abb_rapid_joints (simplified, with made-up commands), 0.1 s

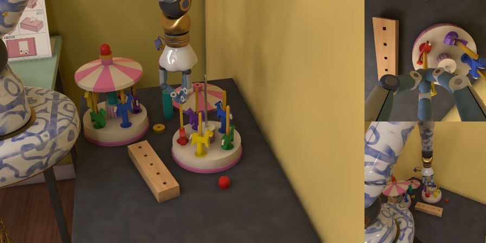R joints 23 34 38 111 -29 45 38, 488 53 175, 0 0 -100, 99 -11 0, 0, tips 0 -5 146, 5 3 146, -6 3 146. Torso joints 570. Base. Camera 339 -945 759, 12 83 -55, 98 -18 -4
MoveAbsJ [23.0,34.2,37.8,110.8,-29.0,44.8,37.6], v10, fine, tool0;
g_MoveTo 0.0;
Set_thumb [0.0,-4.9,145.8];
Set_index [5.0,3.1,146.4];
Set_middle [-5.7,2.8,146.3];
Set_torso [570.3];
Set_base [0.0,0.0,0.0];

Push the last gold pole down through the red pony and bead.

MoveAbsJ [24.0,32.5,38.9,110.4,-27.2,46.8,36.2], v80, fine, tool0;
Set_thumb [0.0,-4.5,144.9];
Set_index [4.4,2.6,145.9];
Set_middle [-5.2,2.3,145.8];
Set_base [-0.1,0.0,0.0];
